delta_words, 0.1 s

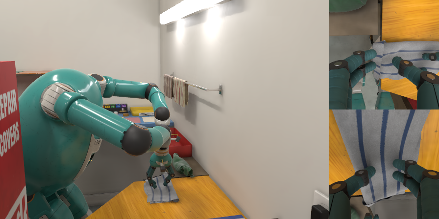R -21 544 1249, -4 98 21, -99 -1 -17, 28, tips 0 -23 145, 12 22 146, -12 22 147. L -4 512 1379, 4 97 -25, 17 -25 -95, 26, tips 0 22 146, 12 -21 147, -12 -21 147. Base. Camera 1276, 0 18 98, 100 0 0

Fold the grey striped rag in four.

R down 3 close 1t500500500i500500500m500500500 L right 0t500500500i500500500m500500500 B500500500
